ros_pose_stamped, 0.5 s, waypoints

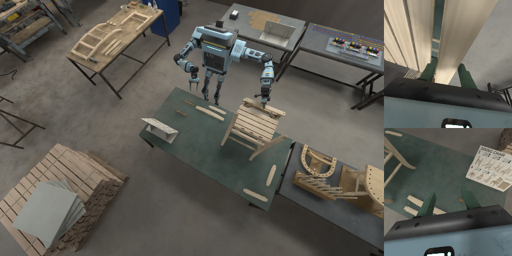R 570 -19 1096, 64 27 -72, 52 -84 15, 60. L 422 734 1083, 13 38 -91, -99 1 -14, 51. Base. Camera 1472 511 2402, -34 -23 -91, -47 88 -5
right_pose: {position: {x: 0.5697, y: -0.0189, z: 1.0965}, orientation: {x: -0.884, y: -0.278, z: -0.373, w: 0.033}}
right_gripper: {position: 0.0603}
left_pose: {position: {x: 0.4222, y: 0.7343, z: 1.0832}, orientation: {x: -0.699, y: 0.685, z: 0.089, w: 0.187}}
left_gripper: {position: 0.0514}
base: {forward: 0.0000, left: 0.0000, turn_left: 0.000}

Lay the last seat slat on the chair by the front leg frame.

right_pose: {position: {x: 0.5700, y: -0.0188, z: 1.0960}, orientation: {x: -0.884, y: -0.277, z: -0.375, w: 0.034}}
left_pose: {position: {x: 0.4347, y: 0.7260, z: 1.0858}, orientation: {x: -0.699, y: 0.685, z: 0.089, w: 0.187}}
left_gripper: {position: 0.0414}
base: {forward: 0.0004, left: 0.0001, turn_left: 0.001}
